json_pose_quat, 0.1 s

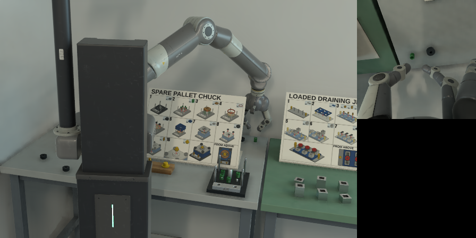R 579 -530 829, 25 -3 -97, 34 94 6, 28, tips 0 -26 176, 30 125 157, 0 24 178, -30 125 157. Base. Camera -1437 -229 1575, 94 2 -34, 3 -100 3
{"arm": {"position": [0.579, -0.530, 0.829], "rotation": [0.128, 0.176, 0.976, 0.008], "gripper": 0.028, "thumb": [0.000, -0.026, 0.176], "index": [0.030, 0.125, 0.157], "middle": [0.000, 0.024, 0.178], "ring": [-0.030, 0.125, 0.157]}, "base": [0.000, 0.000, 0.000]}

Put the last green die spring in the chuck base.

{"arm": {"position": [0.579, -0.541, 0.805], "rotation": [0.133, 0.172, 0.976, 0.003], "gripper": 0.027, "thumb": [0.000, -0.026, 0.175], "index": [0.030, 0.124, 0.157]}}
